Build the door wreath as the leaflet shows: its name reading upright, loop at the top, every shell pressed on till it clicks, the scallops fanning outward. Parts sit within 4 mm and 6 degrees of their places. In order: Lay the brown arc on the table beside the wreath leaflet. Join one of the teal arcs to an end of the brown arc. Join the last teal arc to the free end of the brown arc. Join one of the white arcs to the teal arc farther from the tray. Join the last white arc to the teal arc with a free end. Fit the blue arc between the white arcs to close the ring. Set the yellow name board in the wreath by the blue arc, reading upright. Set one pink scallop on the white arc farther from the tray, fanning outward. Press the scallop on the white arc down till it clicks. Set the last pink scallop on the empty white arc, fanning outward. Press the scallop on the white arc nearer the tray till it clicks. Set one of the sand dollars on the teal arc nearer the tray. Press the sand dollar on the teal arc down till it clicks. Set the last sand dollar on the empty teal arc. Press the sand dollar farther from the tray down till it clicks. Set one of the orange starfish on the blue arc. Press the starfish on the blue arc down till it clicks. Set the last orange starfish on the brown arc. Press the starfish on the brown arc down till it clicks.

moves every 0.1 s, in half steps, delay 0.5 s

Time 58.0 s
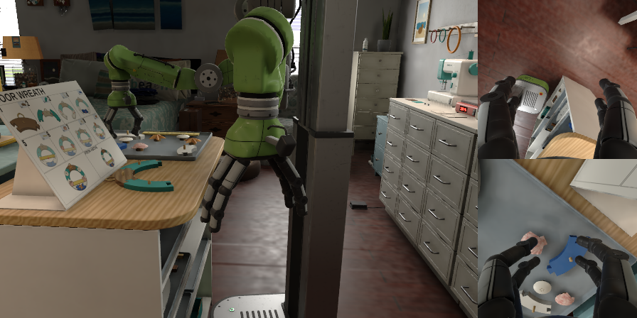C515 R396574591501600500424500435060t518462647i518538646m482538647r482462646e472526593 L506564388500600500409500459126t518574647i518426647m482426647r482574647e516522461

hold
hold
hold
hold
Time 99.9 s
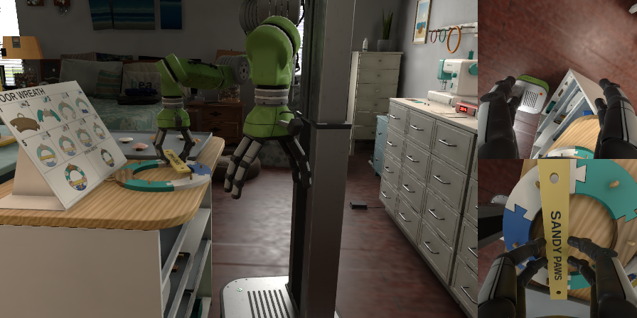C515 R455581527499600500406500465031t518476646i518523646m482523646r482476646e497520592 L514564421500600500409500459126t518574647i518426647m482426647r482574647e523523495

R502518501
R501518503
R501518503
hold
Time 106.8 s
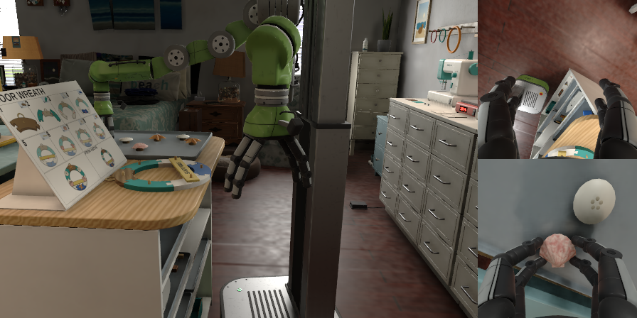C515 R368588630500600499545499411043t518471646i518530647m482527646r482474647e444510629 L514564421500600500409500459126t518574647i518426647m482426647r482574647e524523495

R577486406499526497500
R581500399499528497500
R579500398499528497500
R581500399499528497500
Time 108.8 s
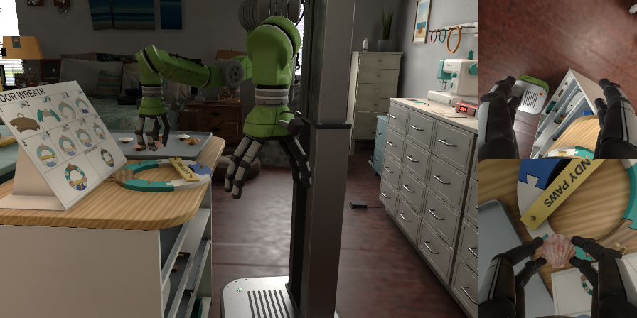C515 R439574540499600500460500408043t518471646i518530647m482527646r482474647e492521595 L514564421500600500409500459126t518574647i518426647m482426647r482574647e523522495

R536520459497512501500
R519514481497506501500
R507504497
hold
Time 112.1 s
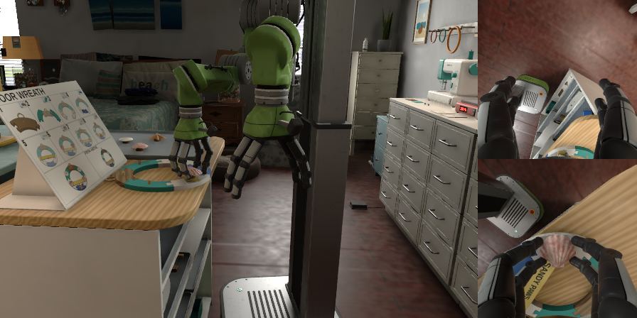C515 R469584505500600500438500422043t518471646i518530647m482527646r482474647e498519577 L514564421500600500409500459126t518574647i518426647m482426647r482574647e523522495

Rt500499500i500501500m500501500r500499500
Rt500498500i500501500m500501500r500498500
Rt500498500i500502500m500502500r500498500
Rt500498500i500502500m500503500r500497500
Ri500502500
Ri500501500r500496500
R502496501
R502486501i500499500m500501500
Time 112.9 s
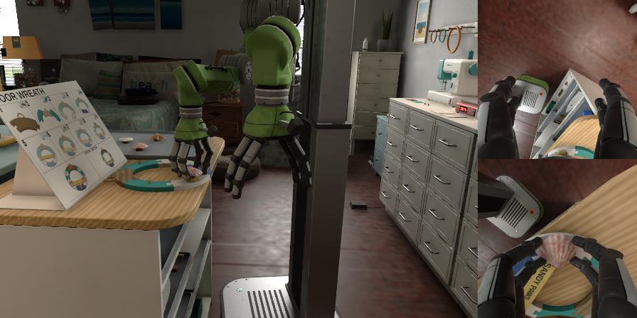C515 R469585506500600500437500422046t518469647i518531647m482529646r482472647e498519577 L514564421500600500409500459126t518574647i518426647m482426647r482574647e523522495

R501476503t500503500i500497500m500498500r500503500
R497472505t500508500i500491500m500492500r500510500
R494474506t500512500i500487500m500489500r500512500
R496480507t500512500i500487500m500489500r500512500
R500488504t500503500i500495499m500496500r500505499
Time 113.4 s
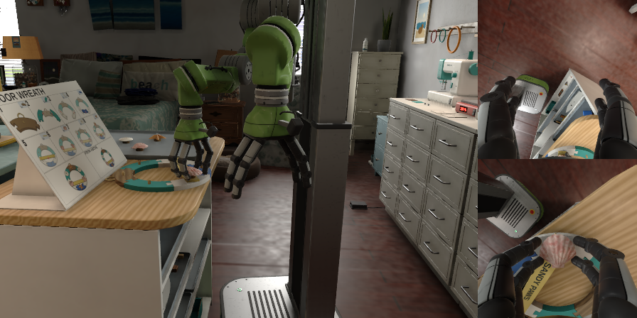C515 R469584505500600500437500422049t518468647i518533647m482531646r482468647e498519577 L514564421500600500409500459126t518574647i518426647m482426647r482574647e523522495

R501498503t500513496i500481493m500482494r500519493
R502502501t500503500i500496500m500497500r500503500
Rt500507498i500491497m500491497r500509497
Rt500513494i500482492m500483492r500517492
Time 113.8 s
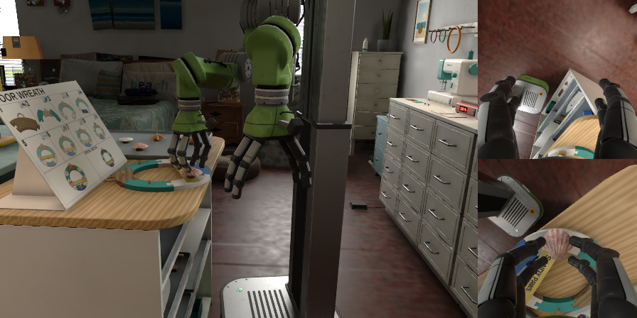C515 R468578506500600499438499422027t518479647i518522647m482522646r482479647e498517578 L514564421500600500409500459126t518574647i518426647m482426647r482574647e523522495

Rt500498501i500504502m500503502r500496502
hold
R502502504
R501508503
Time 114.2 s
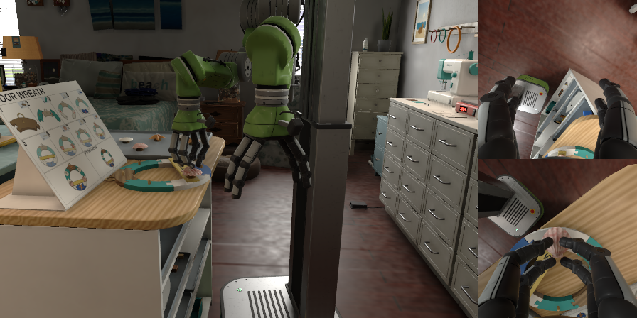C515 R467579506500600500437500422010t518486645i518512645m482513645r482488645e498517578 L514564421500600500409500459126t518574647i518426647m482426647r482574647e523522495

R502514501
R502514501i500501500
R503516502
R502520504
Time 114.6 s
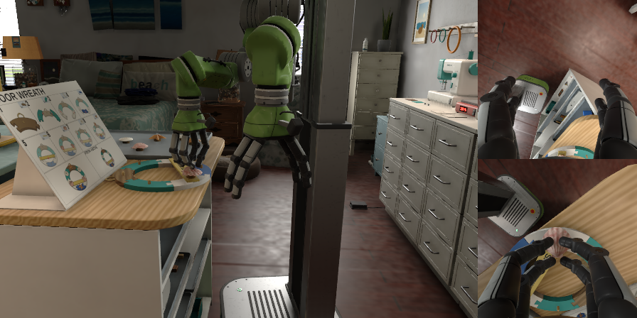C515 R467579506500600500437500422013t518485646i518514646m482515646r482486646e498517578 L514564421500600500409500459126t518574647i518426647m482426647r482574647e523522495

R501524505502500501500
R501524505
Rm500499500r500501500
Rt500501500i500498500m500497499r500503499
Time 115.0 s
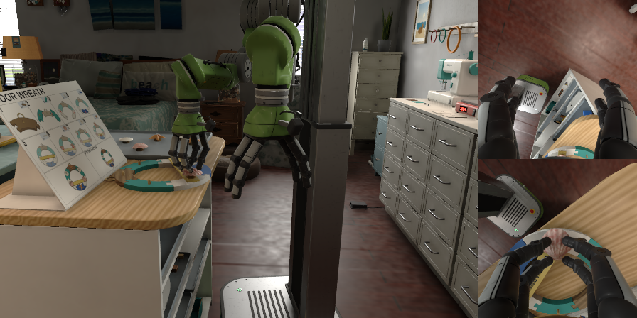C515 R467581506500600499438499422016t518484646i518515646m482516647r482485647e498517577 L514564421500600500409500459126t518574647i518426647m482426647r482574647e523522495

hold
R501516505r500503499
R502486504i500499500m500499500r500502499
R499456506502498501500t500500501i500500501m500502501r500499500
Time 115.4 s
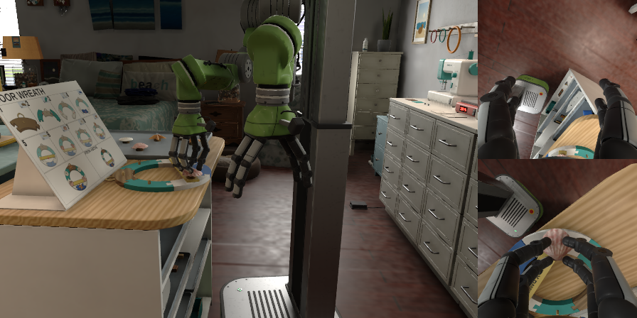C515 R467581506500600499438499422016t518484646i518516646m482516647r482484647e498517577 L515564421500600500409500459126t518574647i518426647m482426647r482574647e523522495

R486452524499488502500t500498501i500502501m500504501r500496501
R473478554500476500500t500496501i500504501m500506501r500494501e496512535
R457496584502464501500t500491500i500509500m500510500r500490500e492528551
R440498604502454501500t500487500i500514500m500514500r500486500e491530562
R433500612500448500500t500483500i500518500m500517500r500483500e490528564 Le499498497
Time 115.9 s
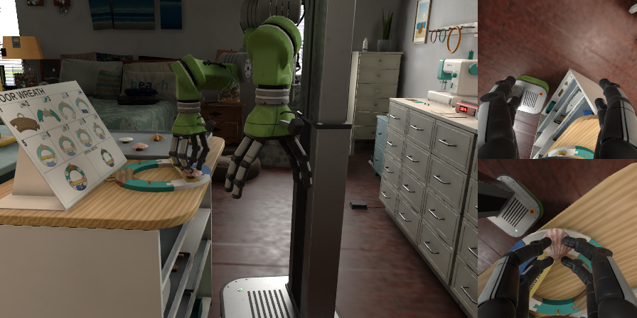C515 R467579506500600500438500422015t518484646i518515646m482513646r482486646e498516577 L514564421500600500409500459126t518574647i518426647m482426647r482574647e523523495

R433500612501446498500t500485500i500516500m500516500r500484500e492526560 Le499496497
R435500613503446499500
R435500613502446501500
R434500614502446501500
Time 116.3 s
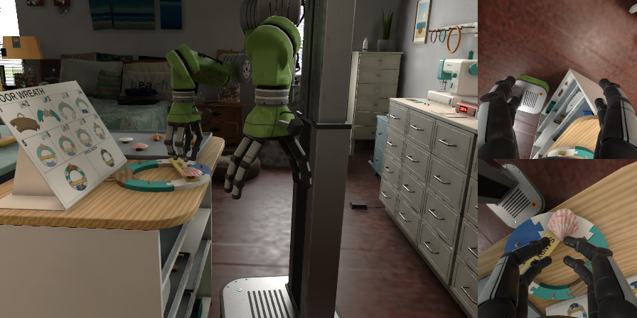C515 R460574518499600499455499411026t518478647i518520647m482521647r482479647e497520589 L514564421500600500409500459126t518574647i518426647m482426647r482574647e523523495

R434500614502446501500
R434500614502446501500i500501500
R432500613502448501500
R432500613502448501500
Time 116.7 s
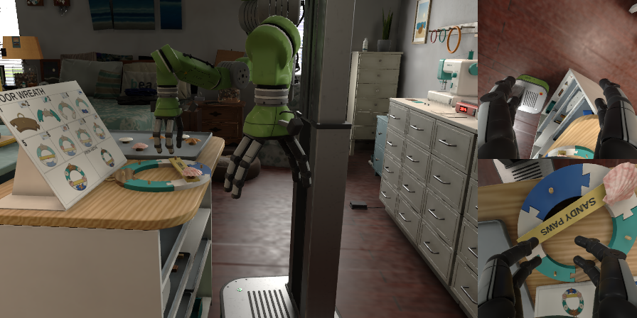C515 R445574542500600499493499400060t518462647i518537647m482537647r482462647e495526602 L514564421500600500409500459126t518574647i518426647m482426647r482574647e523522495

R433500612502448501500
R438504607503450502500
R444508597502454501500
R459518573502466501500
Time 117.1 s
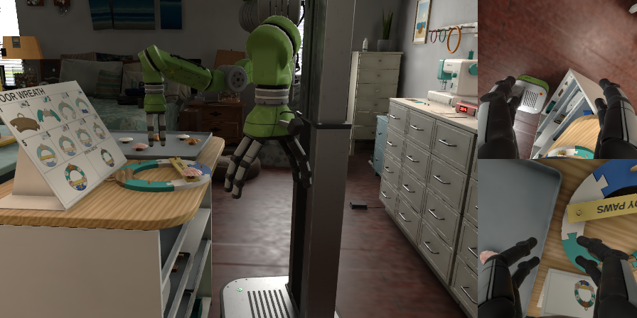C515 R430574566500600498533498406062t518461647i518538647m482538647r482461646e492529610 L514564421500600500409500459126t518574647i518426647m482426647r482574647e524522495

R474526547501478503500
R488520523
R498506508502496501500
hold
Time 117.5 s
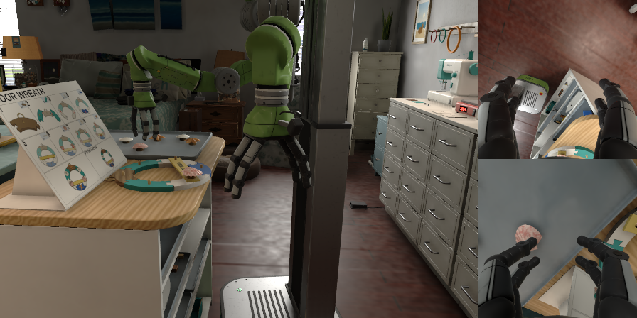C515 R416575589501600499565499424062t518461647i518539647m482538647r482461646e485531616 L514564421500600500409500459126t518574647i518426647m482426647r482574647e524522495

hold
hold
R501520503
R501536505
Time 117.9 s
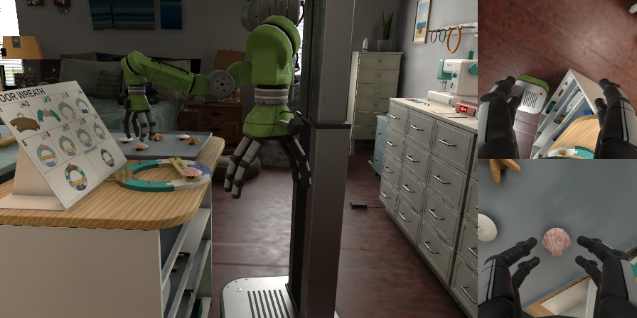C515 R411579597501600499575499434062t518461647i518539647m482538647r482461646e483533617 L514564421500600500409500459126t518574647i518426647m482426647r482574647e524522495

R501538505
R501532503499500502500t500503500i500497500m500497500r500503500
R502520501t500505500i500495500m500495500r500505500
hold
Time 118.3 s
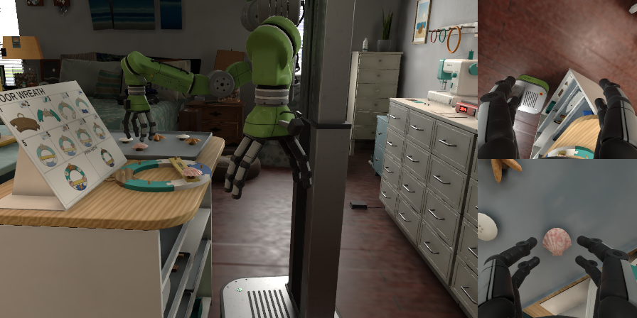C515 R411580597500600500576499435062t518461647i518539647m482538647r482461646e483534617 L514564421500600500409500459126t518574647i518426647m482426647r482574647e524522495

R503502502t500505500i500495500m500495500r500505500
Rt500505500i500495500m500495500r500505500
R501502503t500505500i500495500m500495500r500505500
R501502503t500505500i500495500m500495500r500505500
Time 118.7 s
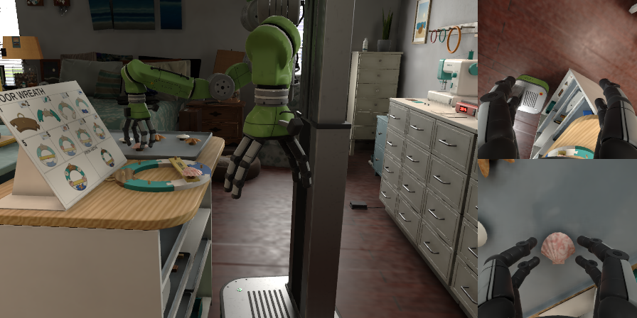C515 R411588598501600499576499434060t518462647i518538647m482538647r482462646e484536617 L514564421500600500409500459126t518574647i518426647m482426647r482574647e524522495

Rt500505500i500495500m500495500r500505500
Rt500502500i500499500m500495500r500505500
Rt501500500m500499500r500505500
Rt500503499i500496499m500497499r500502499
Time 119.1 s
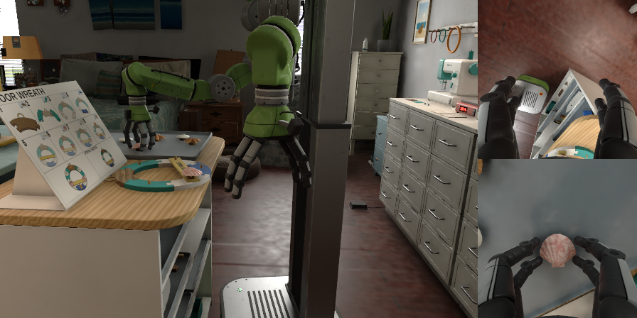C515 R411588597500600499576499434048t518468647i518532647m482532647r482468647e484537618 L514564421500600500409500459126t518574647i518426647m482426647r482574647e524522495

R502496501
R505474499
R510448492500496500500r500502500
R525436470500490500500
R540438445500484500500
